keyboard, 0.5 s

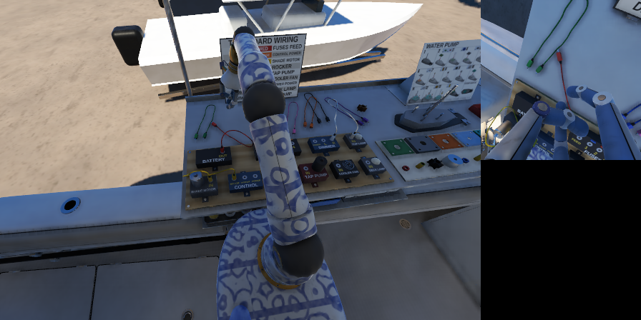R -61 486 648, -29 96 -2, 96 29 5, 28, tips 0 28 102, 16 10 146, -16 9 146. Base. Head -8 55. Camera 649, 0 82 58, 100 0 0

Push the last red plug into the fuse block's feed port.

> a45 f74 w12 i1 e35 j3 x1
